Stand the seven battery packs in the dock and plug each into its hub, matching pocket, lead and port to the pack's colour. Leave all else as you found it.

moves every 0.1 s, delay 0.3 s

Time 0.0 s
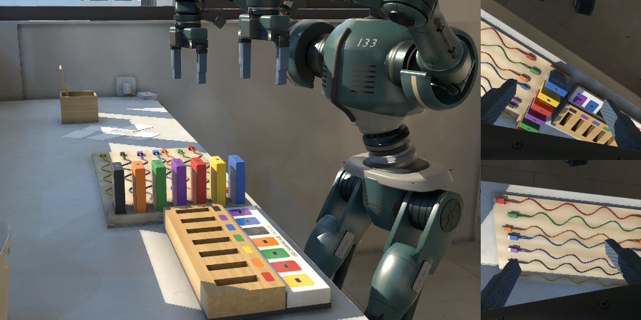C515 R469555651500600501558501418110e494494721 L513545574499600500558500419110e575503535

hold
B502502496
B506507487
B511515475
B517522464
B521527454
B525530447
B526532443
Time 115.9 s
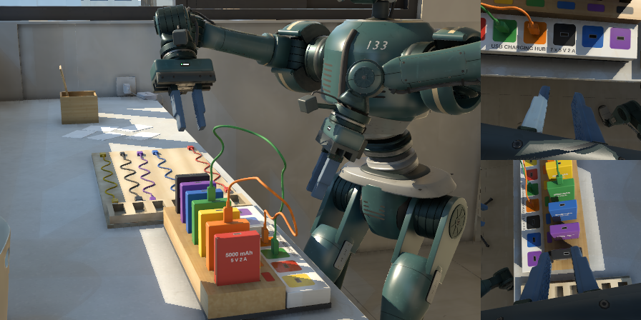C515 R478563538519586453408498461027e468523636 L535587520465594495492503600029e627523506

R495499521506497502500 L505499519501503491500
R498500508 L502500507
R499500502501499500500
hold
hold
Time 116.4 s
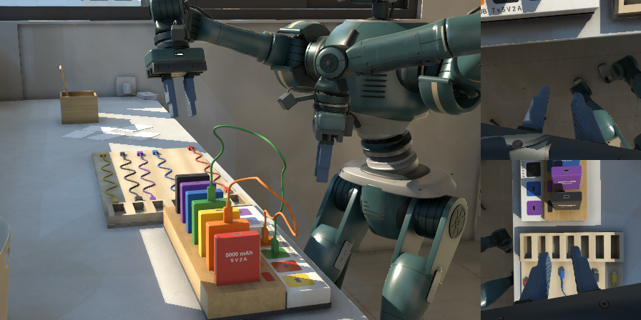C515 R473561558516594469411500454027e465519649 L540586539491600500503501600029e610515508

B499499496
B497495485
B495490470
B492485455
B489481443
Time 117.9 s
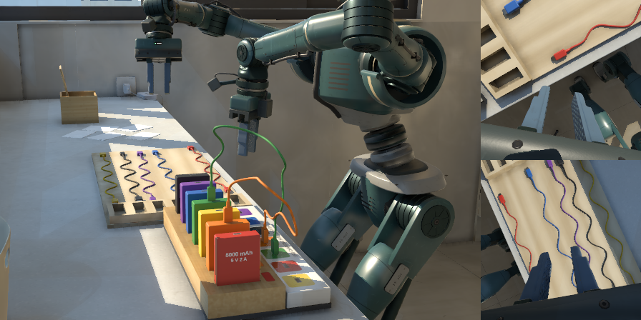C515 R452561639501594465400500496027e484519724 L503586593492600504546500589029e553515534

R500501500501500500496 L499501499500500500490 B500500500
R498505504504499500500 L495501498498503498500
R495510510508499501500 L488503496495506496500
R491518517515498502500 L478506490490511493500
R488525523521497503500 L469508485486515490500
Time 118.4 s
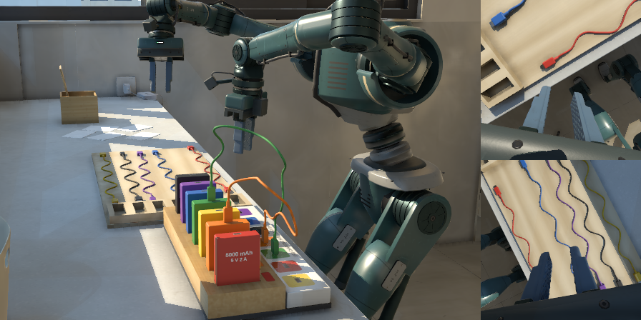C515 R452562643501595468400500497023e486519726 L502586594494600503549501587019e550515536

R486530527526496503500 L463509484484518488500
R485532530528496503500 L461509483483519488500
R484531530528496503500 L460509481483519488500
R484530530528496503500 L459508481482520487500
R485530530528496503500 L458508481482520487500
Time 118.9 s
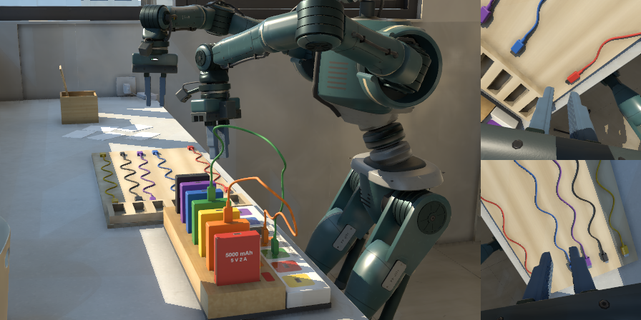C515 R445575655497600506400497491023e484519717 L486590587510597478572508569019e533516551

R485529530528496503500 L457508482482520488500
R485528528526496503500 L459509482483519489500
R486526525524496503500 L461509483484518489500
R489525520520496503500 L469512486487514491500
R492524513514497502500 L478515491491510495500
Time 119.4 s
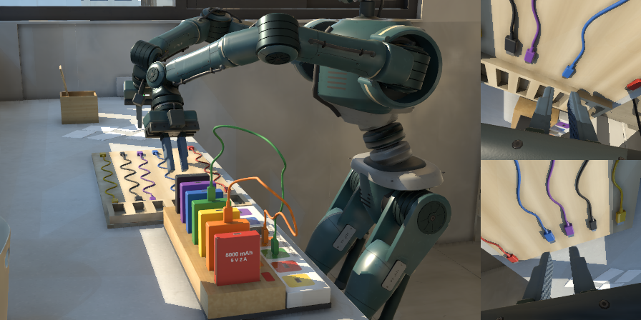C515 R438589669490587549401498483023e483523705 L466594578518583448591506541019e520523570

R497518507507499501500 L489514495495506498500
R499512502 L496510498
L499505499
R500502500
hold
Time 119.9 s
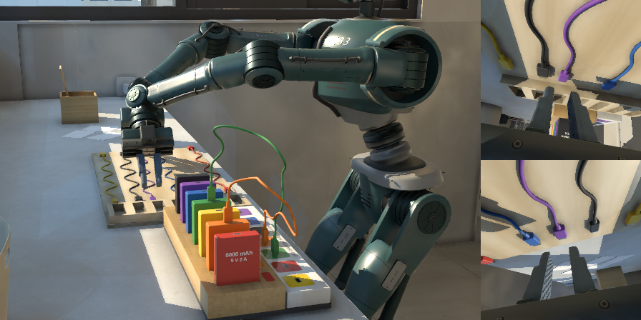C515 R433601677485570569402500478023e482532696 L454600572516571431597499522019e513538588

hold
R499503499 L501503498
R498507498 L502506497
R498511498 L503510497500501500500
R498513499 L502511497
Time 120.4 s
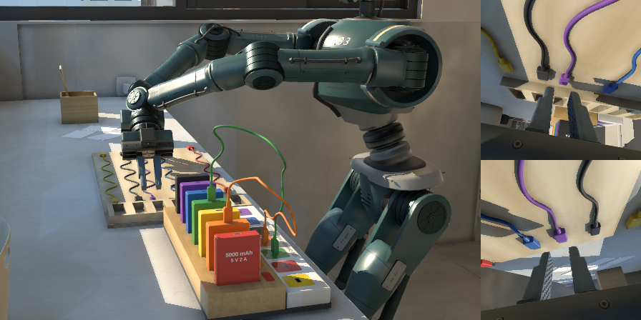C515 R433602677485570569402500478023e482533695 L454601572516571431598500522019e513539588

R499511500 L501510498
R500508499 L500507500
hold
R500501500
hold
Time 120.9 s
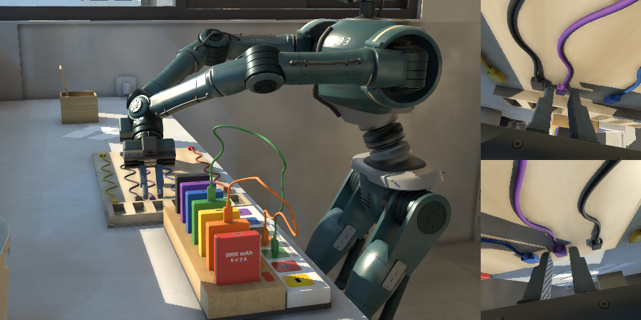C515 R432607676485570569402500478023e482537693 L455606571515571431598500521019e513541587

hold
R500500500500500500477 L500500500500500500480
hold
hold
hold
hold
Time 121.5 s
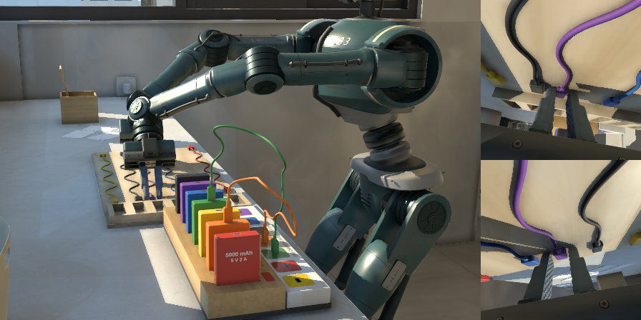C515 R432608676485570569402500478017e482538693 L455606571515571431598500521012e513541587

hold
R500499500 L500499500
R500495499 L500494501
R501490497 L501488503
R507483494497502501500 L506479506503500500500
R514479492494505501500 L512472508508500501500
R525480491489510502500e500477519 L523468509514500503500
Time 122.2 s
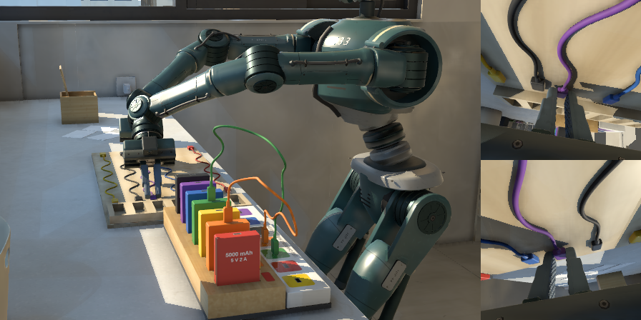C515 R433606676484571569402500478015e482536693 L455604572515571431598500521011e513539586

R534484489484514503500 L534467511519500504500
R541487487481517503500 L541465512523500504500
R545488486479519503500 L544465513525500504500
R547489485478519504500 L545465514526500504500
R547488485478519504500 L546464514526500504500
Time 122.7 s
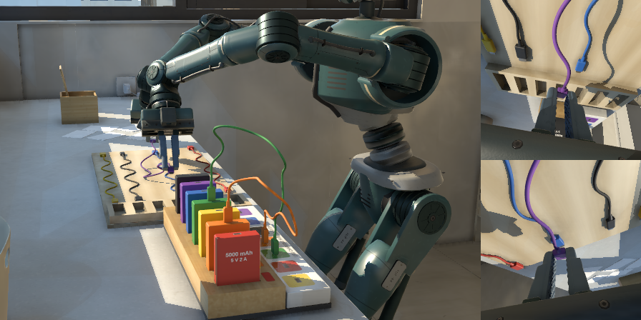C515 R447597671492584554400492498015e482526705 L469588577509587452598501520011e524519564

R546488485478520503500 L546463514526500504500
R545488485478520503500 L546463514526500504500
R543488485478519503500 L544464514525500503500e550503464
R541488487479518503500e511495531 L541466513523500503500e548505470
R531491490484514502500 L532473510518500503500
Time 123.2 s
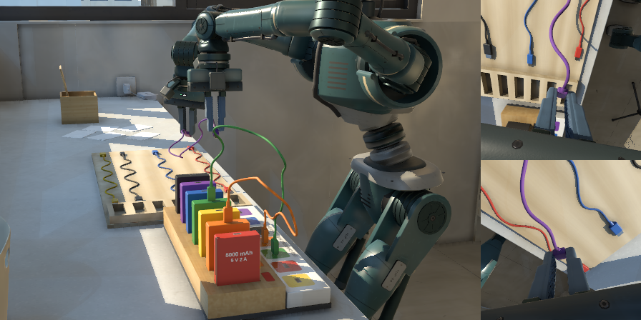C515 R471590663498598518407492536015e485521726 L493569585500600497598501520011e549513538

R520494493490509502500 L521482506513500502500
R509498496495504501500 L510492503507500500500
hold
R500500500
L499500500
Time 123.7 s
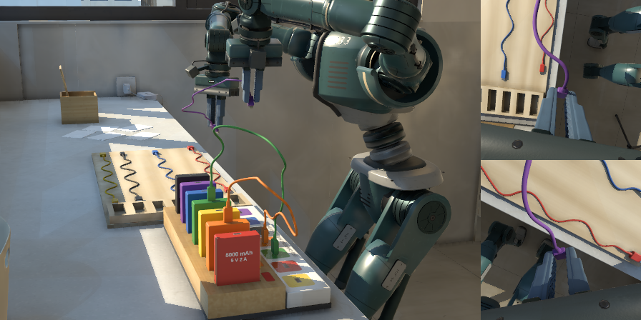C515 R485586658495600494417499556015e489520736 L507557590494597525598501519011e565515528

hold
hold
hold
hold
hold
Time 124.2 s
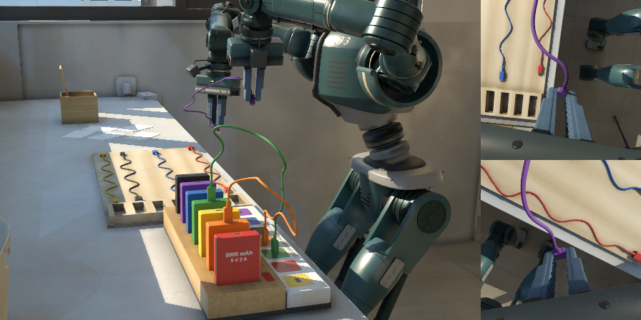C515 R485586658495600493417500556015e489520736 L508557590495597525598500519011e566515528

B501504503
B503509509
B504515515
B506521519
B507526523
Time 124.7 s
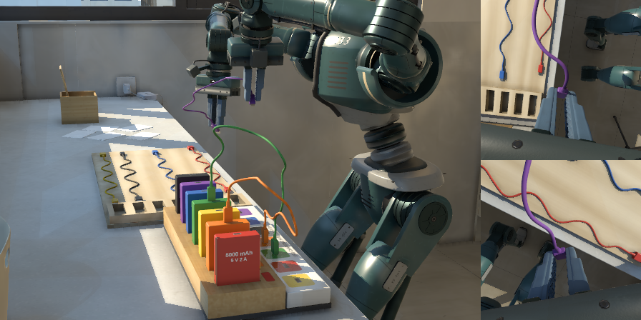C515 R485586656495600493416500555015e488520734 L508557588495597525598500521011e567515526

B508530527
B509533530
B509535532
B509536534
B509537534
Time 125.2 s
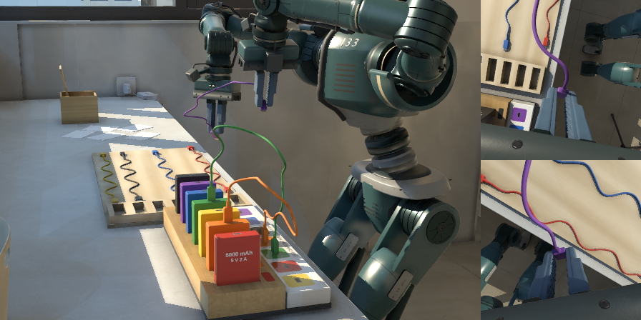C515 R486586632496600493412500547015e482520710 L515557566492597525596500529011e580515510

B510537534
B509535532
B509532530
B508529527
B507525523
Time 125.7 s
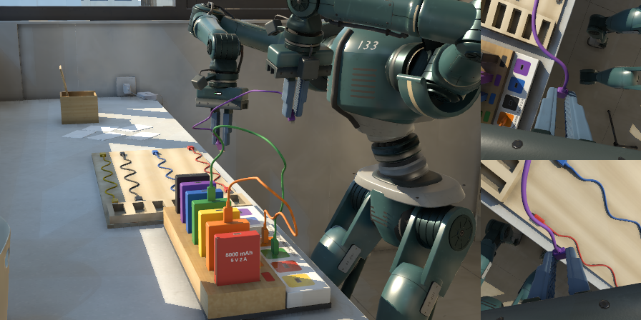C515 R491586603497600492407500537015e478520683 L527557541490597524592500540011e595515494

B505520519
B504515514
B502509508
hold
hold
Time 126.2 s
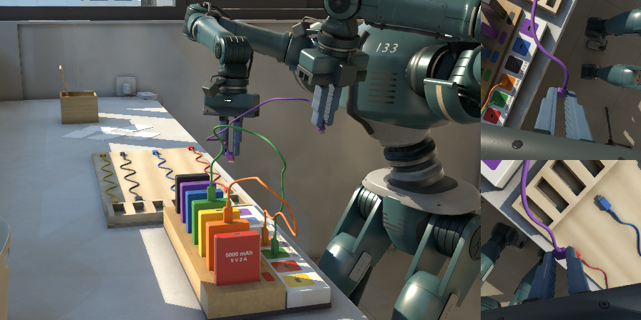C515 R497586579497600492404500528015e477520655 L538557521488597523588500548011e613515480

R500500501
hold
hold
hold
hold
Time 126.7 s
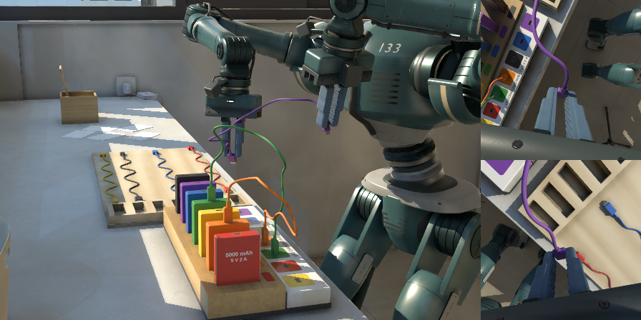C515 R497586578497600492404500528015e477520654 L539557520488597522587500548011e614515479

hold
R502501494498504502500 L491502498502501501500
R505502488496508504500 L480503496506502502500
R509503478492515508500 L464506492510504504500
R512503470489520511500 L451508489514506506500
R514504466487524513500 L443510488516507507500
R514504465487525513500 L440510487517507507500e458518505
